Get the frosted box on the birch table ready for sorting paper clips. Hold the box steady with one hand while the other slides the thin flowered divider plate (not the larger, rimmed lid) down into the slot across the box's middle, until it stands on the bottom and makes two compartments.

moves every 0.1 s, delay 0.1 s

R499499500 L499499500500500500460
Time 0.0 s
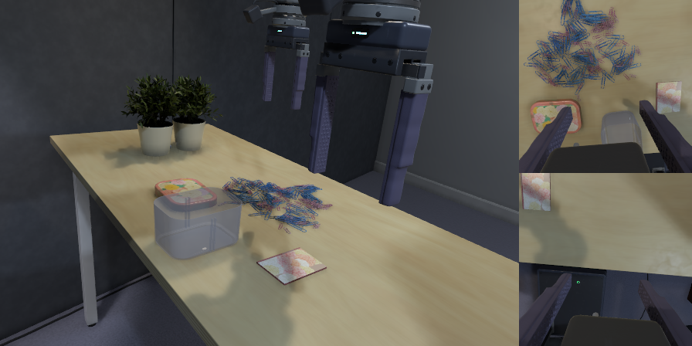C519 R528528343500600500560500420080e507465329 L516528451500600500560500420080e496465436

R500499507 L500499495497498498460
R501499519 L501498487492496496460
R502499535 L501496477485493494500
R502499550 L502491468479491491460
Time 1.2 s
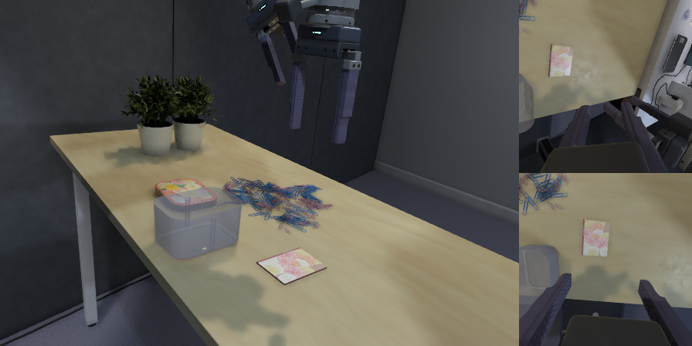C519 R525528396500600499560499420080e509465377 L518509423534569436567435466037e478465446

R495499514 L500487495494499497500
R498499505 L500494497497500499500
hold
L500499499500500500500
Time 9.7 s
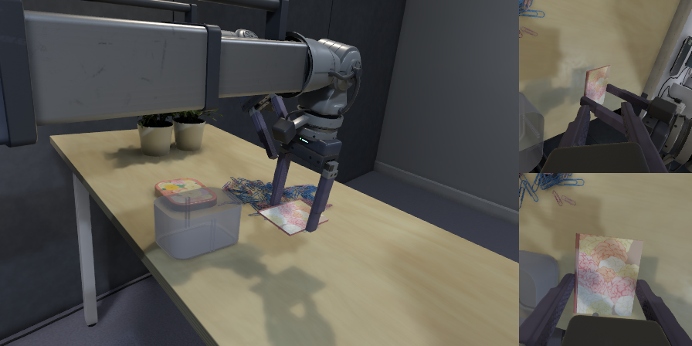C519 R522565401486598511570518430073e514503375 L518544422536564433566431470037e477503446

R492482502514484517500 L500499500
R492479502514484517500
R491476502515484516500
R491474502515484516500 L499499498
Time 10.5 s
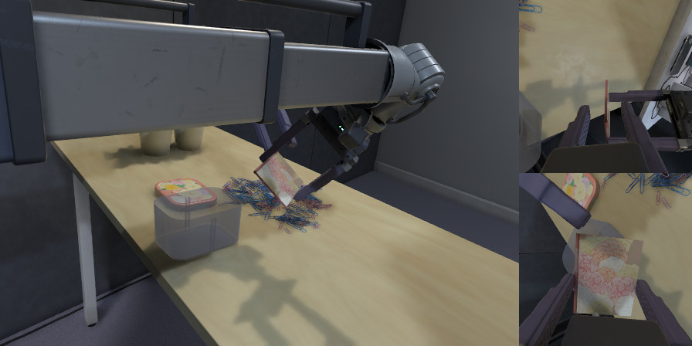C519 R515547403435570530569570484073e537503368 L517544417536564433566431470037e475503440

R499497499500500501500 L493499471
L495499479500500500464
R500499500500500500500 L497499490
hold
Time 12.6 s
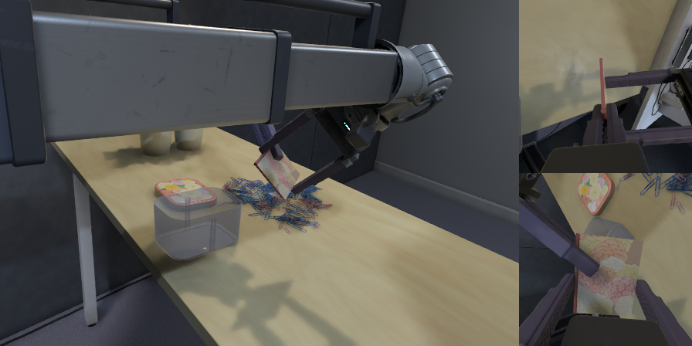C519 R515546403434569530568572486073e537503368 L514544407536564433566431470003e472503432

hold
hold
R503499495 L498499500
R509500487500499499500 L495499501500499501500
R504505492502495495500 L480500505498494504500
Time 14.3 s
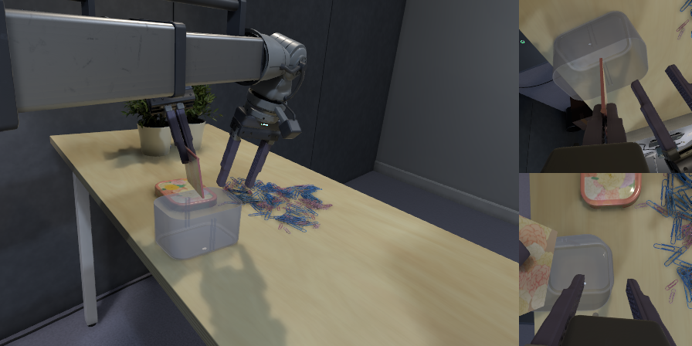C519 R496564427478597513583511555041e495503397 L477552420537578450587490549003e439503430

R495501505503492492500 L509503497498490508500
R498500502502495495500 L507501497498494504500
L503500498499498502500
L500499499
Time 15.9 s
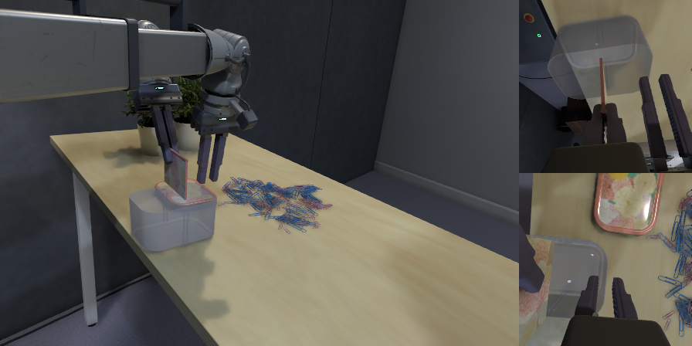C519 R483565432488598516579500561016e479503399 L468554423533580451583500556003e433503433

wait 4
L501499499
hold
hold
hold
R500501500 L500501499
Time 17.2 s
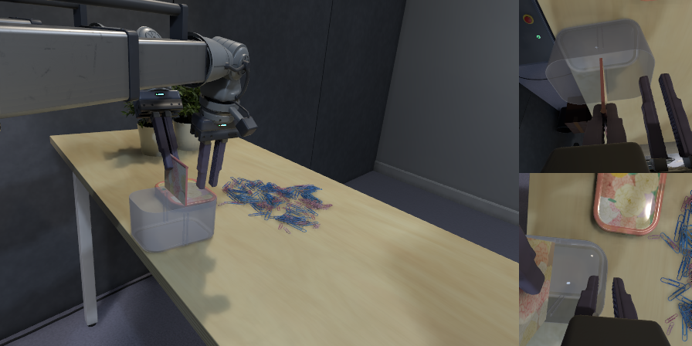C519 R483569432488598516579500561016e479508399 L469558423533580451583500556003e433508433

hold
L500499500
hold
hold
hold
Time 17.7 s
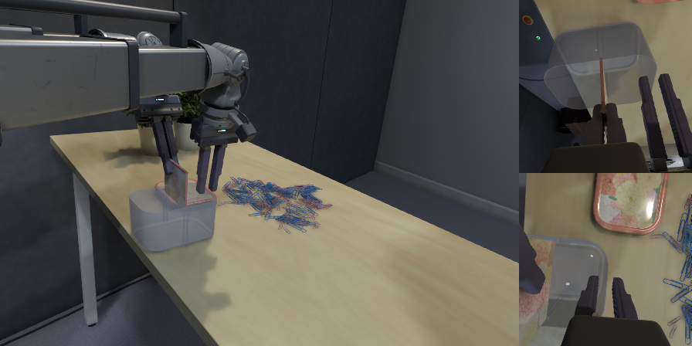C519 R483570432488598516579500561016e479508399 L469559423533580451583500556003e433508433

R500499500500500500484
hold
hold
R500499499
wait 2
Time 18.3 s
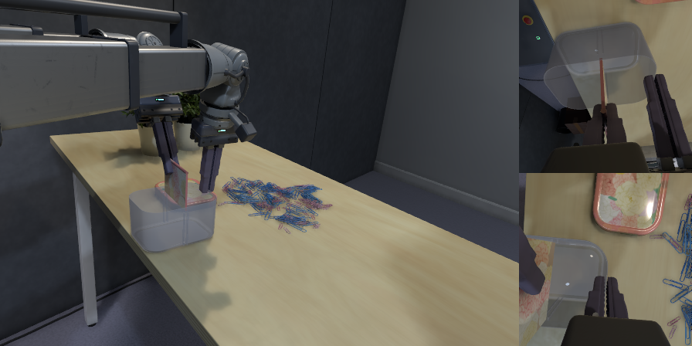C519 R483570432488598516579500561002e479508400 L469559423533580451583500556003e433508433

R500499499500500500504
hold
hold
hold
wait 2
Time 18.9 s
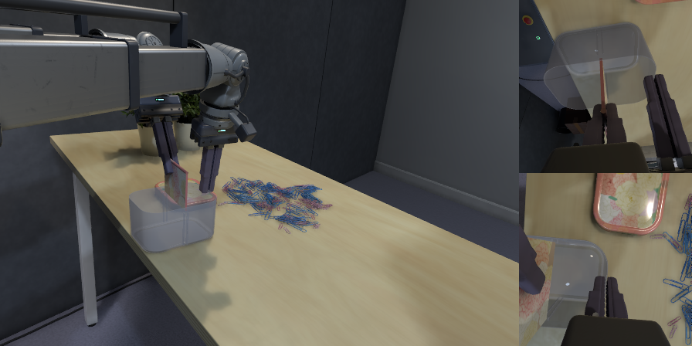C519 R483570432488598515579500561002e479508400 L469559423533580451583500556003e433508433

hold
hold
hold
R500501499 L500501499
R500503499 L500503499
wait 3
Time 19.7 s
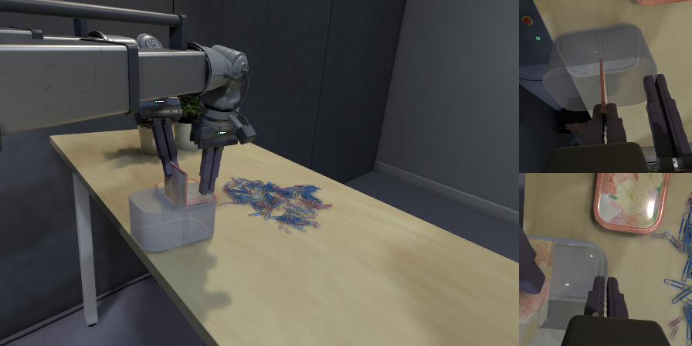C519 R483571432488598516579500561003e479509400 L469560423533580451583500556003e433509433

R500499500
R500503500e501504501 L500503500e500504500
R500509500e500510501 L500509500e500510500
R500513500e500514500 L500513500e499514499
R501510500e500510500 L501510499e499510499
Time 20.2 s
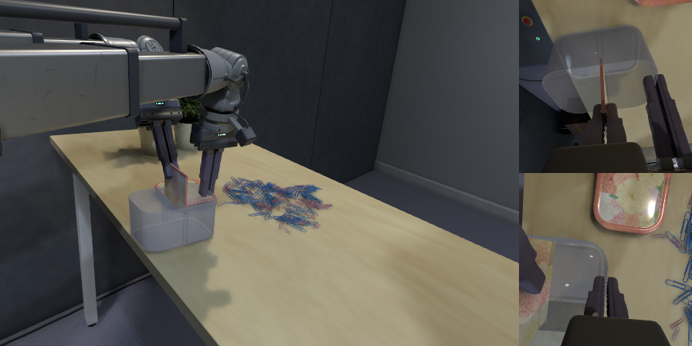C519 R483572432488598515579500561003e480511400 L469561423533580451583500556003e433511433

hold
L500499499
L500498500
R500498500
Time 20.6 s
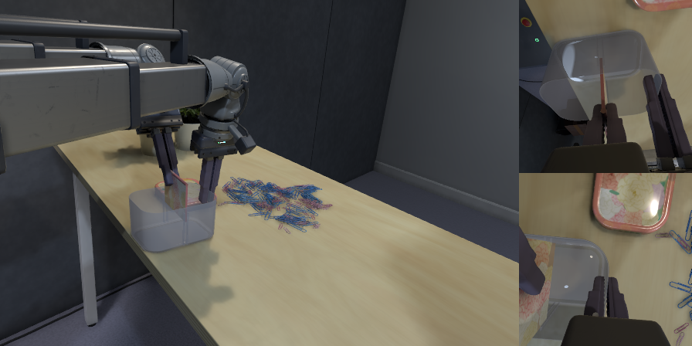C519 R483575432488598515579500561003e480514400 L469564423533580451583500556003e433514433

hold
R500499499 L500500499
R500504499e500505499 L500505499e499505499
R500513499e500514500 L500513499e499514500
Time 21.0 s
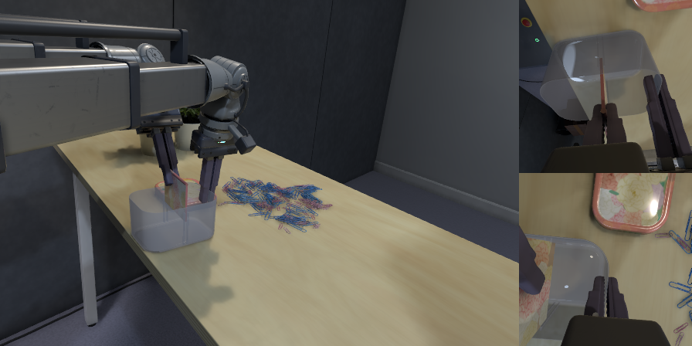C519 R483576432488598515579500561003e480514400 L469565423533580451583500556003e433514433

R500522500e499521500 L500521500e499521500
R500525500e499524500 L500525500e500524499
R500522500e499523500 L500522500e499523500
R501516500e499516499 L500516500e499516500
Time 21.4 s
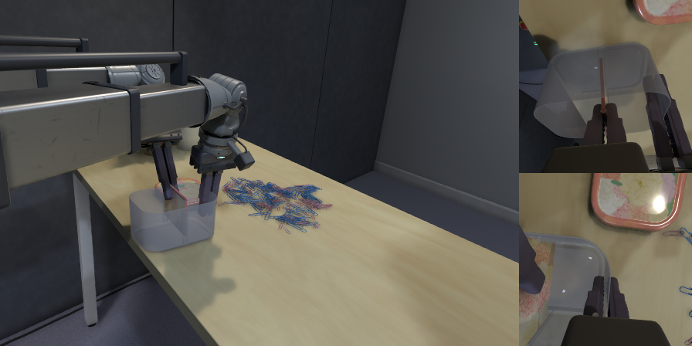C519 R483585432487598515579501561004e480523400 L469574422533580451583500556003e433523433

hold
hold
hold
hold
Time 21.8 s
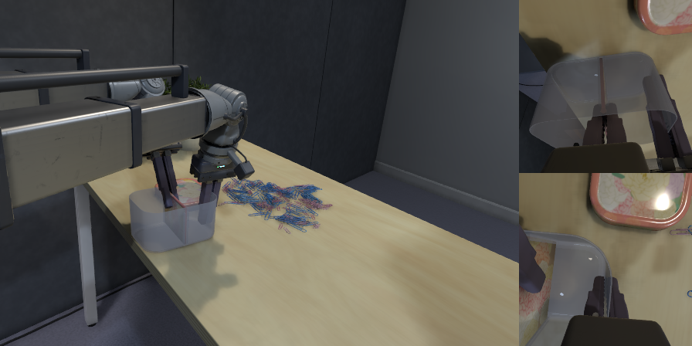C519 R483587432487598515579501561003e480525400 L469576423533580451583500556003e433525433

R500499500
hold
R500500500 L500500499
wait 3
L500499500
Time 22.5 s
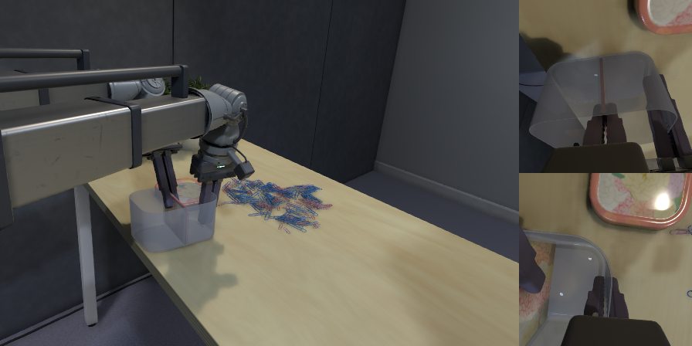C519 R483587432487598515579501561003e480525400 L469576423533580451583500556003e433525433

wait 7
R500499500501501499519 L500499500500500500521
hold
hold
hold
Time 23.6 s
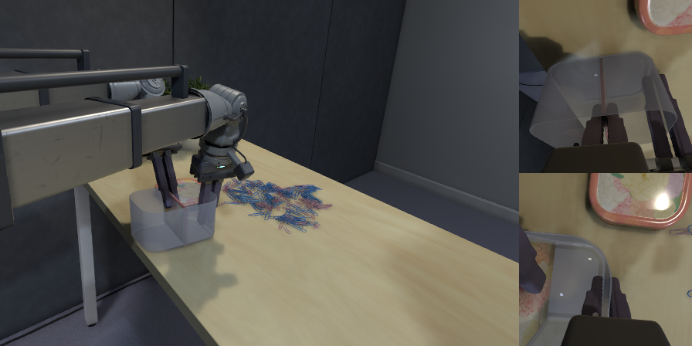C519 R483587432488598515580501561016e480525400 L469576423533580451583500556013e433525433

hold
hold
hold
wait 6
R500494500e501495501 L500494499e500495499
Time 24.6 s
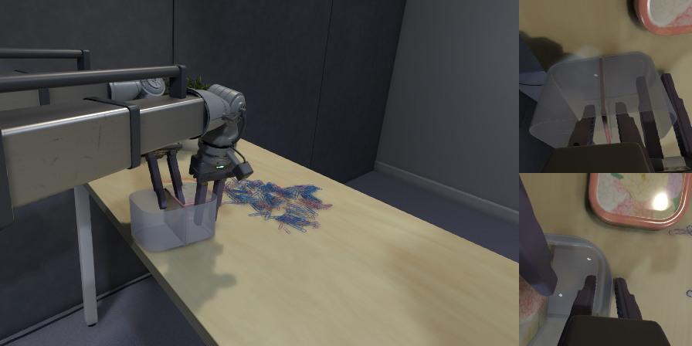C519 R483587432488598516580500560022e479525400 L469576423533580451583500556024e433525433

R500487500e501488501 L500487499e500488499
R500479499e501481500 L500479499e499481500
R500473499e501477499 L500473500e499477501
R501468499e502476498 L500468500e498476503
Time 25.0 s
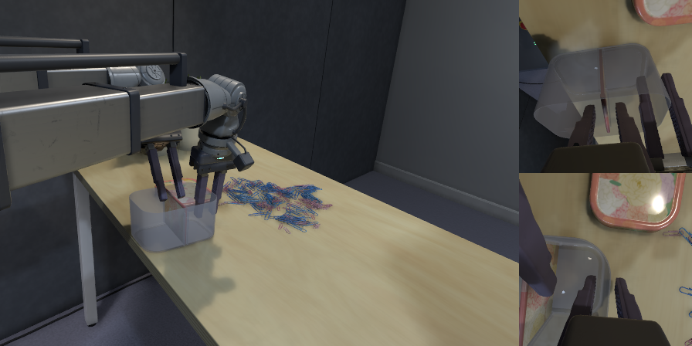C519 R483580432488598516580500560022e480519400 L469569423534580450583500556024e433519433

R501468500e502476498 L500469500e498476502
R500468499e501476499 L500470499e499476501
R499470499e500477500 L500473499e500477499
R500470499e500477500 L500473499e500477499
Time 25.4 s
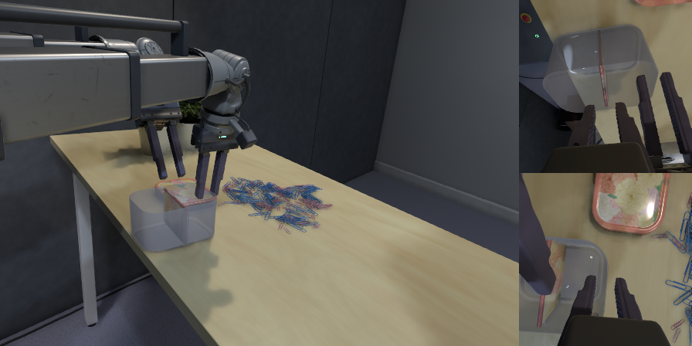C519 R483570432488598516580500560022e480509399 L469558423534579449583500556024e433509434

R500469500e500477500 L500472499e499477500
R500470500e501477500 L500472499e499477500
R500469499e500477500 L500471499e499477500
R500472499e500476501 L501474500e500476499
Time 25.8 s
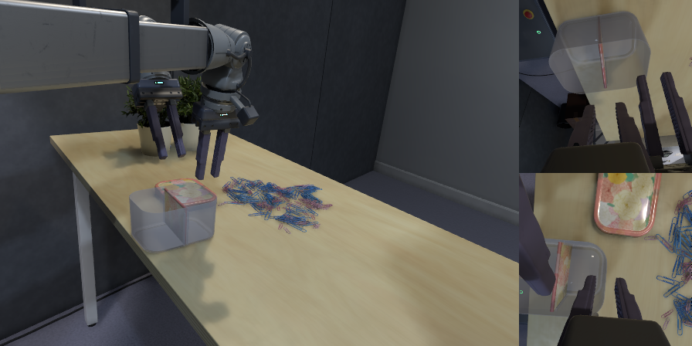C519 R483560432488598516580500560022e480499399 L469548423534579449583500556024e433499434

R500477499e499478502 L501480500e502478497
Re499487502 L500489499e501487497
hold
hold
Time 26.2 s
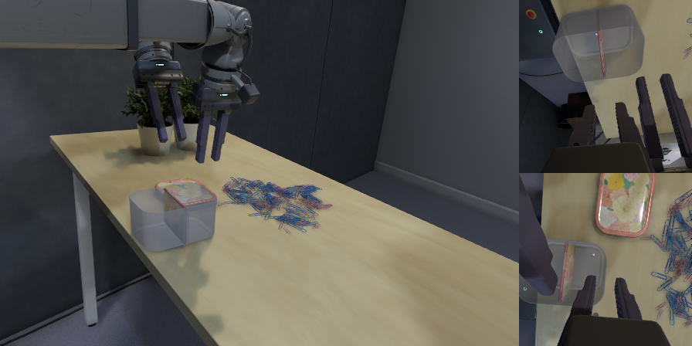C519 R483554432488598515580500560022e480493400 L469543423533580451583500556024e433493433

R500499500
hold
hold
hold
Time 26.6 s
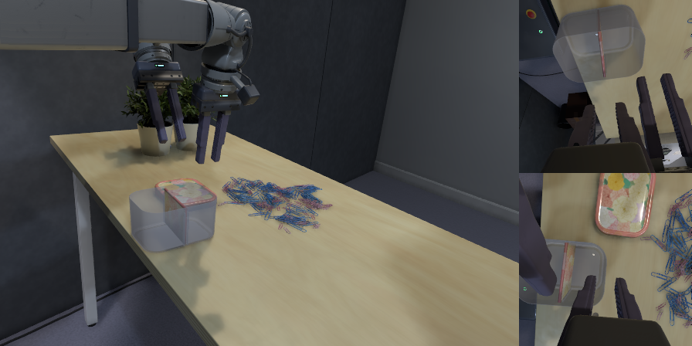C519 R483555432488598515580500560022e480493400 L469543423533580451583500556024e433493433

hold
hold
hold
hold
